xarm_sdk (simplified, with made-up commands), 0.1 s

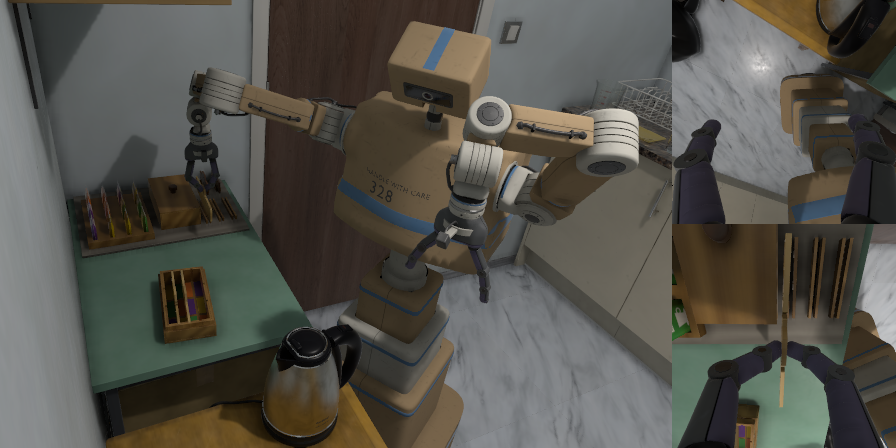R 170 -600 137, -1 0 -100, -84 54 1, 0, tips 0 -8 145, 0 7 146. L 352 209 339, 0 0 -100, 0 -100 0, 126, tips 0 75 146, 0 -74 147. Base. Camera 1147 415 937, -73 -42 -54, -55 83 10
right.set_servo_cartesian([169.9, -599.6, 137.5, 179.2, -0.2, -122.8])
right.set_gripper_position(0)
right.move_thumb(0.0, -7.6, 144.8)
right.move_index(0.0, 7.5, 145.7)
left.set_servo_cartesian([352.3, 208.6, 338.5, -179.9, 0.1, 0.0])
left.set_gripper_position(850)
left.move_thumb(0.0, 74.6, 146.0)
left.move_index(0.0, -74.0, 146.6)
base.move(0.0, 0.0, 0.0)

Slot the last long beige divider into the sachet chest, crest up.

right.set_servo_cartesian([220.9, -585.0, 138.8, 178.9, 0.2, -123.3])
right.move_thumb(0.0, 12.1, 133.7)
right.move_index(0.0, -23.6, 126.4)
left.set_servo_cartesian([352.2, 208.8, 338.4, -180.0, 0.2, 0.0])
